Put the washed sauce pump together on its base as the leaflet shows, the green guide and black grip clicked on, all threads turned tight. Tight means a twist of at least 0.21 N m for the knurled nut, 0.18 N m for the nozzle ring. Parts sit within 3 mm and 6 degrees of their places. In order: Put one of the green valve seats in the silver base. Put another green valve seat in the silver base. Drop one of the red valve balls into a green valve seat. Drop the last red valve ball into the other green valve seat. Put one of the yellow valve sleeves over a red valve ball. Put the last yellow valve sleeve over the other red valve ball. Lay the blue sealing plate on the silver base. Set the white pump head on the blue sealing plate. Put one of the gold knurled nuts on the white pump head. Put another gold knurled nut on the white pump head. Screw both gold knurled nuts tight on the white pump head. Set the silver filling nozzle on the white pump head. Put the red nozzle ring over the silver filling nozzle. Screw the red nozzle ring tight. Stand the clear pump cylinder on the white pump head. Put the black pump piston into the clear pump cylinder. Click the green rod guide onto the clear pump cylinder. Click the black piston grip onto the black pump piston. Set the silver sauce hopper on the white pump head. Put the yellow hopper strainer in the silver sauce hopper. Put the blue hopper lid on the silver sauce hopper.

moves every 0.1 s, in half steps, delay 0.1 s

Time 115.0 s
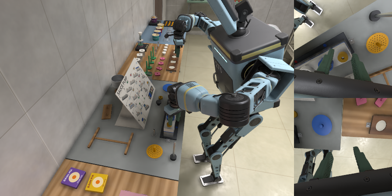C540 R551673571500600500488500599048e596627633 L535695427500600500418500443041e575614366

R455564425500456500500 L572452431e598494438
R455562427500456500500 L572452431
R455562429500456500500 L574452431
R455562427500456502500 L574452431
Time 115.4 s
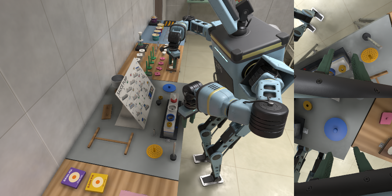C540 R540689553501600500453500588048e570633622 L553683411500600500418500443041e603614349

R457562427500456502500 L572452431
R457562427500458500500 L572452431
R457562427500458500500e436528432 L574452431
R457562427498456500500 L572454433
